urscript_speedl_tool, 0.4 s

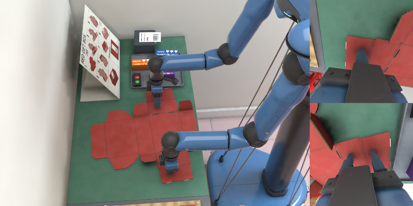R -28 1511 1260, 0 100 -9, -4 9 99, 55. L 26 1514 873, 0 100 0, -14 0 99, 0. Base. Camera 1529, -2 77 64, 100 3 0

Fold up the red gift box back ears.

speedl(in_tool([0.013, -0.047, 0.005, 0.00, 0.01, 0.08]), a=5) # right
rq_move(107) # right
speedl(in_tool([0.055, -0.043, 0.000, 0.00, 0.00, 0.06]), a=5) # left
rq_move(255) # left
set_base([0.000, 0.000, 0.000])
